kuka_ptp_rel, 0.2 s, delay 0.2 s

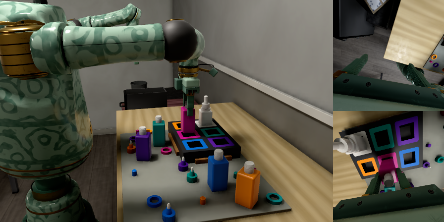R joints 99 11 -101 84 123 -96 105, 482 -15 140, 0 0 -100, -7 -100 0, 42. L joints 125 87 -106 112 141 -126 70, 367 458 254, 1 0 -100, 0 -100 0, 110. Torso joints 367. Base. Camera 196 -868 449, 22 92 -33, 97 -24 -2

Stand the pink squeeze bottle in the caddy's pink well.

R: PTP_REL {A1 -0.69, A2 0.08, A3 -0.08, A4 -0.19, A5 -1.02, A6 0.60, A7 -0.39}
R: GRIP(27.6)
L: PTP_REL {A1 -0.01, A2 -0.01, A3 -0.01, A4 -0.04, A5 -0.02, A6 0.03, A7 -0.05}
